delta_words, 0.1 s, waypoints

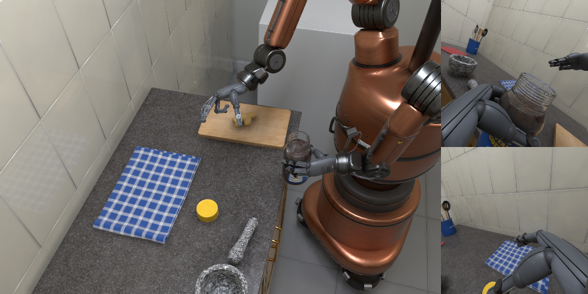R -38 835 820, -17 58 -80, -98 -3 19, 81, tips 13 -11 103, 20 89 104, 5 90 105, -9 34 55. L 169 949 787, -65 24 72, 74 0 67, 77, tips 11 6 104, 17 -87 105, 3 -80 105, -11 -80 102. Camera 1106, -4 75 65, 100 5 0

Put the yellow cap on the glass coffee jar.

R left 10 down 40 near 20 tipaway 3 ccw 3 tipright 1 close 6t500506501i500495501m500496500r500500500 L right 16 up 2 cw 4 close 15t504468502i500518504m501511499r500501500
